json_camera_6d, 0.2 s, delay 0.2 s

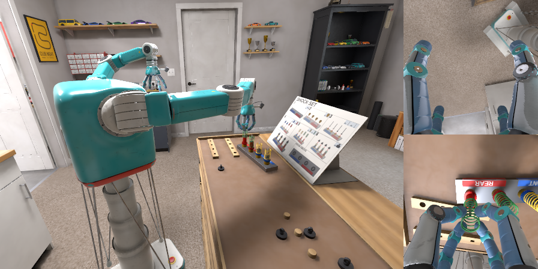R 225 -33 952, 4 93 37, -46 34 -82, 20, tips 0 -17 122, 16 0 122, 0 17 122, -17 0 122. L -287 -283 1128, 3 93 36, 61 27 -74, 126, tips 0 73 123, 73 0 123, 0 -73 123, -73 0 123. Base. Camera 1327, -4 -93 -37
{"right": {"position": [0.225, -0.033, 0.952], "rotation": [0.889, 0.135, -0.437, -0.455, 0.343, -0.822], "gripper": 0.020, "thumb": [0.000, -0.017, 0.122], "index": [0.016, 0.000, 0.122], "middle": [0.000, 0.017, 0.122], "ring": [-0.017, 0.000, 0.122]}, "left": {"position": [-0.287, -0.283, 1.128], "rotation": [0.793, -0.242, 0.559, 0.609, 0.274, -0.745], "gripper": 0.126, "thumb": [0.000, 0.073, 0.123], "index": [0.073, 0.000, 0.123], "middle": [0.000, -0.073, 0.123], "ring": [-0.073, 0.000, 0.123]}, "base": [0.000, 0.000, 0.000]}

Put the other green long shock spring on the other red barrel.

{"right": {"position": [0.226, -0.024, 0.955], "rotation": [0.889, 0.135, -0.437, -0.455, 0.343, -0.822], "gripper": 0.005, "thumb": [0.000, -0.007, 0.117], "index": [0.001, 0.000, 0.115], "middle": [0.000, 0.001, 0.114], "ring": [-0.002, 0.000, 0.114]}, "left": {"position": [-0.287, -0.283, 1.128], "rotation": [0.793, -0.242, 0.559, 0.609, 0.274, -0.745], "gripper": 0.126, "thumb": [0.000, 0.073, 0.123], "index": [0.073, 0.000, 0.123], "middle": [0.000, -0.073, 0.123], "ring": [-0.073, 0.000, 0.123]}, "base": [0.000, 0.000, 0.000]}
